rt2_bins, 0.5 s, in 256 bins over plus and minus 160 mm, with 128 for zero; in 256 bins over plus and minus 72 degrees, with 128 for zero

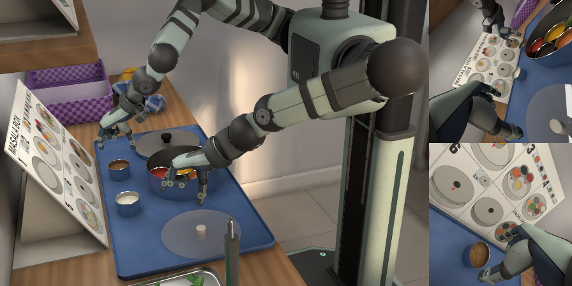R 599 -102 97, -4 -10 -99, 92 -39 0, 48, tips 12 -2 104, 13 80 106, 5 37 62, -8 34 55. L 506 206 113, 30 0 -95, -76 60 -24, 48, tips 13 2 105, 13 -80 106, 5 -37 62, -8 -34 55. Base. Camera 690 1056 655, -26 -86 -44, -95 31 -4

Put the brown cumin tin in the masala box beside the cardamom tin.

0 128 129 124 128 128 128 105 128 128 128 128 128 128 128 128 128 128 128 128 145 162 130 125 124 143 105 128 128 128 128 128 128 128 128 128 128 128 128 128 128 128
